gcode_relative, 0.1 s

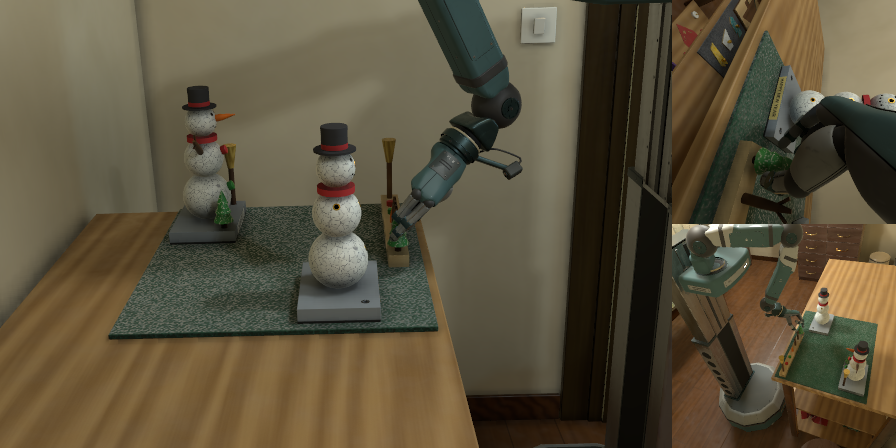R 388 142 67, 51 -26 -82, 45 89 0, 22, tips 15 21 124, 15 72 126, 6 44 74. Base. Camera 467 1360 517, 2 -94 -34, -100 -1 -3

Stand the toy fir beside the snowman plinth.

G91 G1 X0.0 Y-0.5 Z-0.7 A0.0 B0.0 C0.0 S22.4
